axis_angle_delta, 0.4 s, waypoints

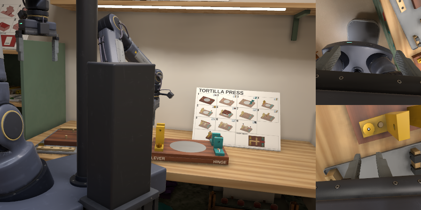R 216 -554 109, 0 0 -100, -44 90 0, 30. L 305 -53 403, 0 0 -100, 0 -100 0, 110. Base. Camera -648 466 436, 62 -76 -17, -77 -64 4

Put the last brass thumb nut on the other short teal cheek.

right position: 0.9 0.4 0.4; rotation: 0.00 0.00 1.00 26.1
left position: 0.0 0.0 0.0; rotation: -0.33 -0.94 -0.05 0.1
